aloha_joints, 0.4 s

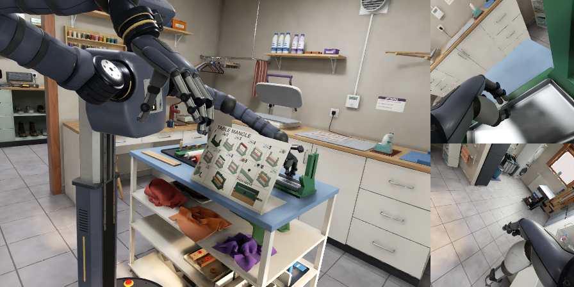R joints 41 119 -26 120 108 -58 17, 393 -444 416, 0 0 -100, 100 0 0, 96, tips 15 -12 123, 21 106 124, 4 106 125, -13 107 122, -28 104 102. L joints 67 50 -91 63 45 -60 91, 633 491 45, 1 -1 -100, -54 -84 1, 14, tips 15 -32 125, 24 -61 125, 7 -61 125, -10 -40 66, -21 -39 60. Torso joints 812. Base. Camera 579 -872 499, -24 94 -24, 96 27 10
[1.176, 0.866, -1.591, 1.092, 0.781, -1.051, 1.582, 0.15, 0.015, -0.032, 0.125, 0.024, -0.061, 0.125, 0.007, -0.061, 0.125, -0.010, -0.040, 0.066, -0.021, -0.039, 0.060, 0.709, 2.077, -0.457, 2.087, 1.881, -1.019, 0.291, 1.00, 0.015, -0.012, 0.123, 0.021, 0.106, 0.124, 0.004, 0.106, 0.125, -0.013, 0.107, 0.122, -0.028, 0.104, 0.102, 0.812, 0.000, 0.000, 0.000]

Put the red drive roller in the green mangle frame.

[1.231, 0.990, -1.546, 1.163, 0.849, -1.049, 1.409, 0.35, 0.015, -0.020, 0.125, 0.024, -0.074, 0.125, 0.007, -0.074, 0.125, -0.010, -0.040, 0.066, -0.021, -0.040, 0.059, 0.708, 2.078, -0.454, 2.088, 1.880, -1.020, 0.294, 1.00, 0.015, -0.012, 0.123, 0.021, 0.106, 0.124, 0.004, 0.106, 0.125, -0.013, 0.107, 0.122, -0.028, 0.104, 0.102, 0.812, 0.000, 0.000, 0.000]
